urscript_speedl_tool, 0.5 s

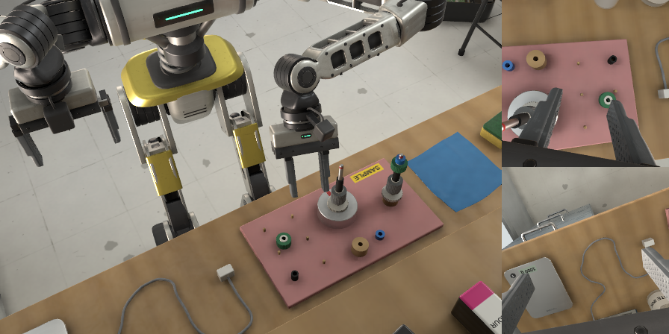R -306 632 552, 0 100 0, 94 0 35, 110. L 58 808 586, 9 88 -47, -98 0 -18, 47. Base. Camera 970, -5 79 62, 100 6 0

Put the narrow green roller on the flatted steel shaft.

speedl(in_tool([0.000, 0.000, 0.000, 0.00, 0.00, 0.00]), a=5) # right
rq_move(0) # right
speedl(in_tool([-0.046, 0.092, 0.161, -0.29, 0.00, 0.52]), a=5) # left
rq_move(147) # left
set_base([0.000, 0.000, 0.000])
